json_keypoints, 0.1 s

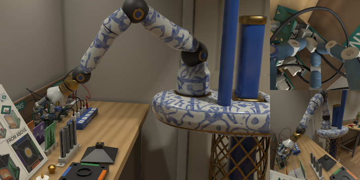R 681 194 92, 75 3 -66, 66 -1 75, 15, tips 0 -24 147, 9 6 145, -9 6 146. Base. Camera 66 1374 510, 17 -95 -25, -98 -18 0
{"arm": {"points": [591.3, 190.8, 171.1, 669.6, 194.0, 78.6, 692.7, 193.9, 104.7], "thumb": [0.0, -24.5, 146.8], "index": [8.7, 6.4, 144.9], "middle": [-9.0, 6.4, 145.6]}, "base": [0.0, 0.0, 0.000]}

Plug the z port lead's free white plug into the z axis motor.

{"arm": {"points": [591.3, 191.4, 161.6, 671.0, 194.3, 71.4, 685.4, 194.2, 86.6], "thumb": [0.0, -24.2, 146.8], "index": [-0.2, 2.1, 140.2], "middle": [-0.2, 2.0, 141.3]}, "base": [0.2, -0.1, 0.000]}
